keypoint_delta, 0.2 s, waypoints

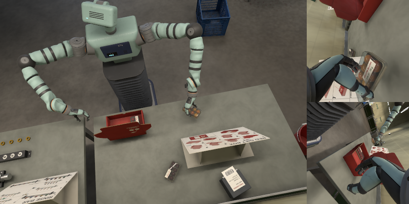R -563 1153 450, 6 94 -34, 99 0 16, 40, tips 12 13 104, 18 66 105, 3 66 105. L 143 1180 492, 37 88 -29, 62 0 79, 58, tips 13 6 105, 18 -65 105, 4 -65 105. Base. Camera 2096, -8 90 43, 100 9 0

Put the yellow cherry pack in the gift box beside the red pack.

R500500501504500501495500499t500500500i500500500m500500500 L476499506491500486506501512t500489502i500508499m500505499 B500500500
